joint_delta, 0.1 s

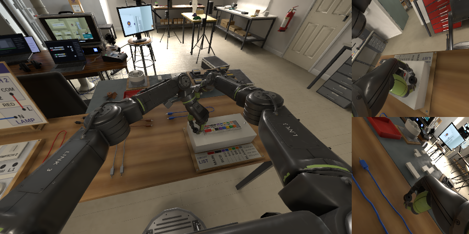R joints 81 21 -99 31 113 -43 -28, 714 -230 41, 0 0 -100, 88 48 0, 10, tips 15 29 124, 15 63 125, 7 45 63, -10 42 56, -22 42 51. L joints 80 -13 -82 43 113 -84 -84, 445 -164 99, 1 0 -100, 73 68 0, 8, tips 13 -31 124, 24 -63 126, 6 -45 62, -10 -43 56, -22 -41 51. Torso joints 443. Camera 106 -16 562, 68 -11 -73, -16 -99 0

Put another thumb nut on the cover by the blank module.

R574532446569525474540490t502524492i504477491m500500500r499502499l500500500 L501504500507500498504492t507478492i496526488m500500500r500500500l501501501
